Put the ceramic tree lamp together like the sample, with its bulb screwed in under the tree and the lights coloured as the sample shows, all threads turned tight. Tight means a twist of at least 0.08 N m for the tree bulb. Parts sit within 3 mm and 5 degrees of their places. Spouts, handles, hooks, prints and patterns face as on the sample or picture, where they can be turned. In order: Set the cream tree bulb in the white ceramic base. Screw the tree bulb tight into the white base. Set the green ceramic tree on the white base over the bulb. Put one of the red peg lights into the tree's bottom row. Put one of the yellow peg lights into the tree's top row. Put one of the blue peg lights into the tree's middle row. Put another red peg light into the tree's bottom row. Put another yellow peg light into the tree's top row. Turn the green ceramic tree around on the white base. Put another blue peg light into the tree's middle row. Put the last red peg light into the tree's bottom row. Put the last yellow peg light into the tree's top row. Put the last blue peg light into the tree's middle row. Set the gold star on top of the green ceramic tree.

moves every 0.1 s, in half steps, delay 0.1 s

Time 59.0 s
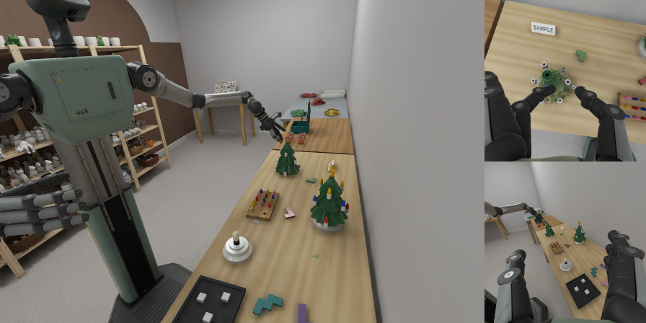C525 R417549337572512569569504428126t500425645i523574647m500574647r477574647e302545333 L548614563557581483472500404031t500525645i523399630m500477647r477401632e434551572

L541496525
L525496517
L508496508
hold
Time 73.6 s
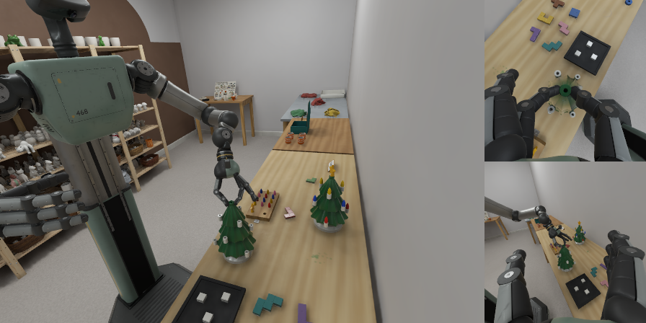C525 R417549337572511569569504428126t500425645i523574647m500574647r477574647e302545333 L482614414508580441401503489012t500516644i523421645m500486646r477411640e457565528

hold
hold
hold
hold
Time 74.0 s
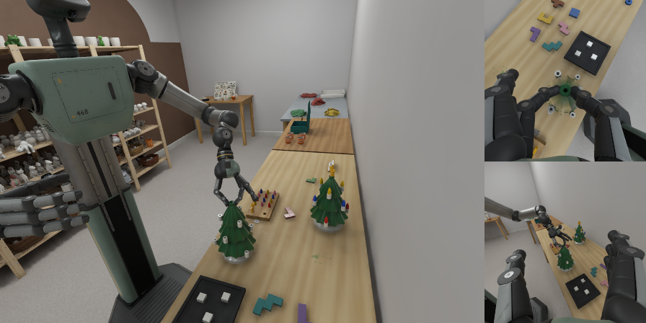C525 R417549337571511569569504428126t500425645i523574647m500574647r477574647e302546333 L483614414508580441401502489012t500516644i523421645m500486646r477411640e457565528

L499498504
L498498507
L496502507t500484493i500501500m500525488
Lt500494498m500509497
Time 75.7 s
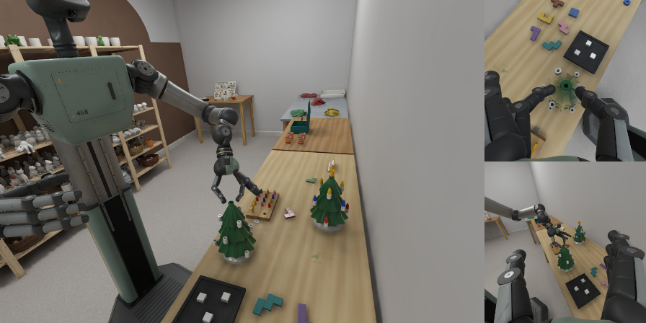C525 R417549337571511569569504428126t500425645i523574647m500574647r477574647e302546333 L482609417508581441401502489031t500525644i523400631m500477646r477405636e457562532

L519484570501494504500i500499499
L530522583502488501500
L538544588502486501500r500495496
L542550589502486501500t500499500m500501500r500492493
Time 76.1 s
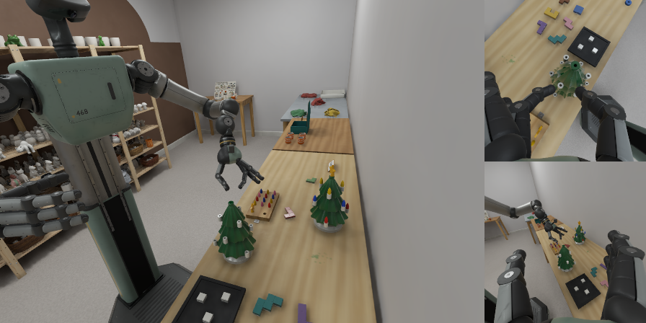C525 R417549337571511569569504428126t500425645i523574647m500574647r477574647e302545333 L487609433510581443401500483031t500525644i523398630m500477646r477405636e454558545

L540550587502488500500t500496500m500504500
L538550588504486499500
L540550587502486501500m500504500e480476546
L540552587502486501500t500499500m500503499
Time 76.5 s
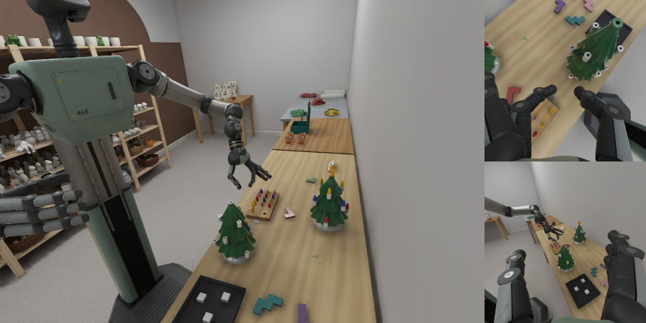C525 R417549337572512569569504428126t500425645i523574647m500574647r477574647e302545333 L496620451515583446404500473025t500522644i523398629m500480646r477402633e449554557

L540552589502486500500t500492498i500503503m500513496r500498498
L538550588502486500500t500498501i500499500m500501501r500496496
L540550587504486499500t500495499i500501501m500506499r500497497
L539552585504486501500t500502501i500499499m500495502r500497498
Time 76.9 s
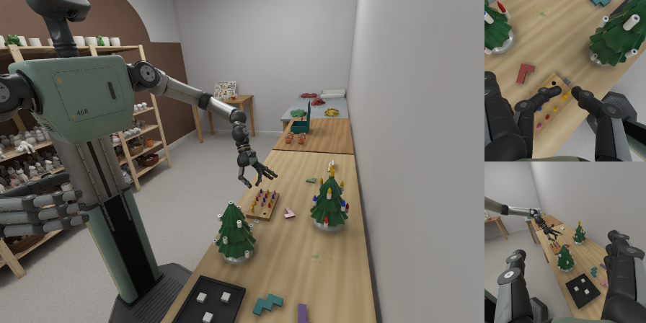C525 R417549337572512569569504428126t500425645i523574647m500574647r477574647e302545333 L505631471520583449407499463015t500518644i523398630m500486645r477402633e445550564

L537550586502486501500
L537552586502486500500t500502501i500497497r500496496
L533556576502488500500r500497497
L527556561502490500500
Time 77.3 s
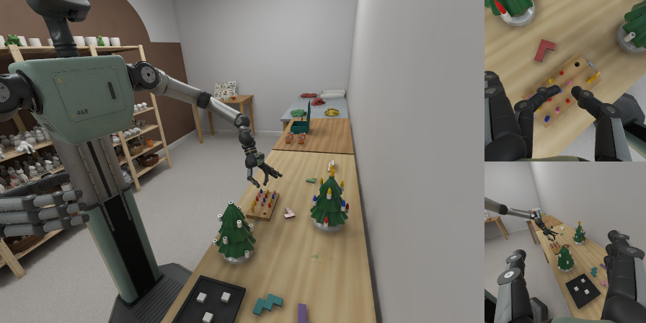C525 R417549337572512569569504428126t500425645i523574647m500574647r477574647e302545333 L514643489524585453411500454019t500519645i523399631m500483646r477400631e442551566

L517546537i500497497
L506534517
L499518504
hold
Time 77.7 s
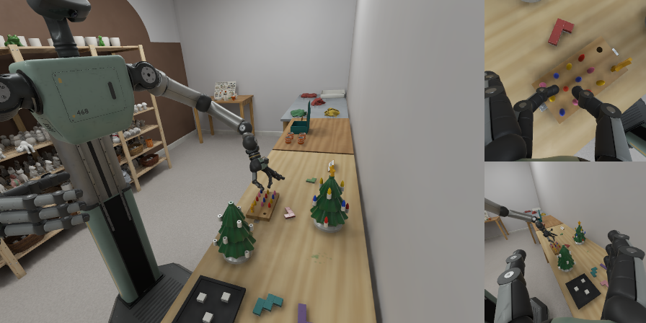C525 R417549337572512569569504428126t500425645i523574647m500574647r477574647e302545333 L517652496525585454413500451020t500520645i523400631m500482646r477398629e442555564

hold
hold
L497508497
L495520495
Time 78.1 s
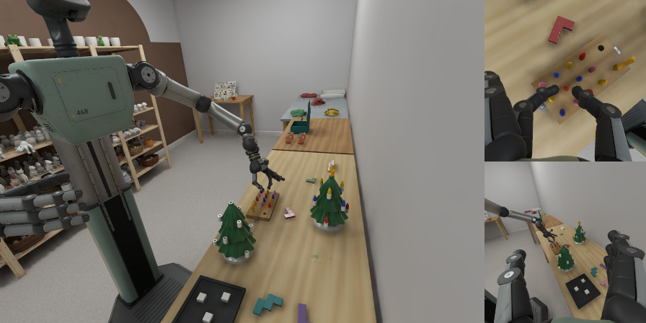C525 R417549337571512569569504428126t500425645i523574647m500574647r477574647e302545333 L517652496526585454413500451020t500520645i523400631m500482646r477398629e442555563

L495526495
L498526499e504514485
L498526499e506512484
L498522500t500498500i500498498m500501500
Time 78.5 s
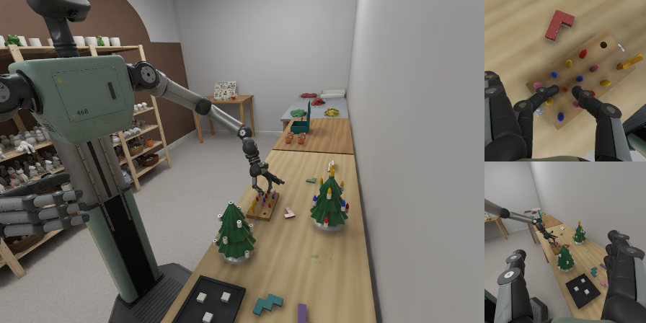C525 R417549337572512569569504428126t500425645i523574647m500574647r477574647e302545333 L517659495526585454413500451020t500520645i523400631m500482646r477398629e442558560

L498514500t500495500m500505500
L499508502t500495500
Lt500495500m500505500
Lt500495500m500505500
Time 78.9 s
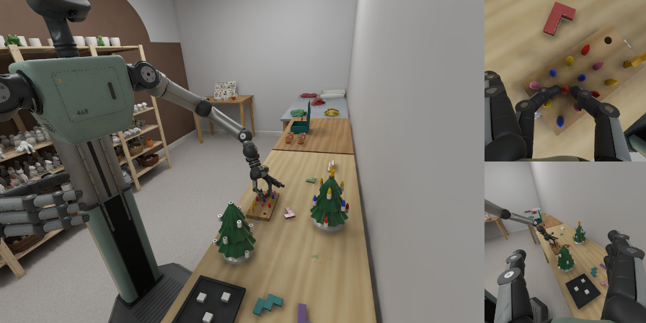C525 R417549337572512569569504428126t500425645i523574647m500574647r477574647e302545333 L517662495526585454413500451012t500516645i523400632m500486646r477398629e442560559

Lt500499500m500501500
L498496500t500497499i500498498m500505498r500501501
L496486501t500494497i500501500m500510495r500505504
L498472500t500492496i500504503m500513494r500506505
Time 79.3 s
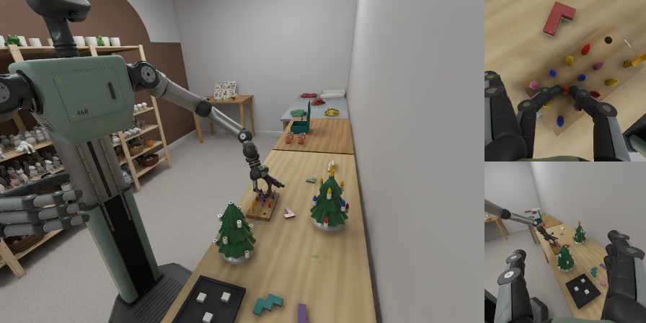C525 R417549337572512569569504428126t500425645i523574647m500574647r477574647e302545333 L517661495526585454413500451010t500515645i523401632m500487647r477398630e442559560

L498456500i500506504r500506505
L496442499500498500500t500492497i500504503m500512495r500506505
L477438483500492500500i500502502r500507505
L454442464500484502500r500507505
